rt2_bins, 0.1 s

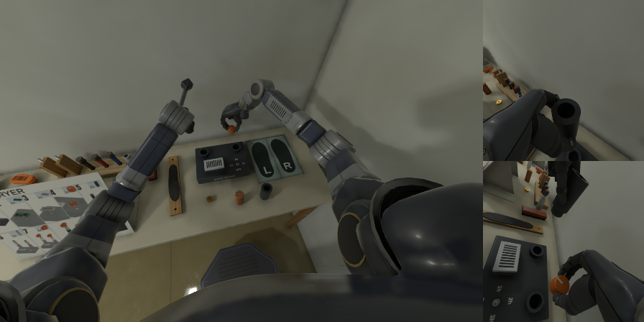R 638 -95 215, 1 1 -100, 53 85 1, 27, tips 15 25 124, 23 68 125, 6 68 125, -10 43 56, -22 41 51. L 629 90 301, 47 -33 -82, -57 -82 0, 41, tips 15 -18 124, 24 -73 125, 6 -74 125, -10 -43 56, -22 -42 51. Base. Camera 104 -16 744, 54 -13 -83, -23 -97 0

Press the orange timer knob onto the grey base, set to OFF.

0 122 128 122 128 128 142 222 128 128 128 128 128 128 128 128 128 128 128 128 128 128 128 128 128 128 128 128 128 186 128 128 128 128 128 128 128 128 128 128 128 128 128 128 128 128 128 128
